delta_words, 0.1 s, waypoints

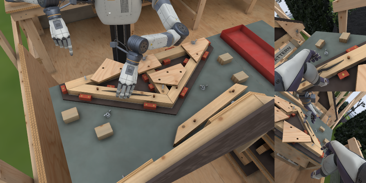R -332 644 759, 0 100 0, 42 0 -91, 59, tips 15 -4 124, 15 97 126, 6 44 74, -10 41 66, -22 39 59. L -70 737 577, -26 97 3, 15 0 99, 76, tips 15 -2 125, 21 -92 125, 4 -92 125, -13 -93 122, -28 -94 107. Camera 817, 1 80 60, 100 -1 0

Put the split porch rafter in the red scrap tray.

R right 1 tipaway 0 open 1t500499500i500500500m500500500r500500498l500500499 L down 29 near 1 open 1t500500500i500500500m500500500r500501500
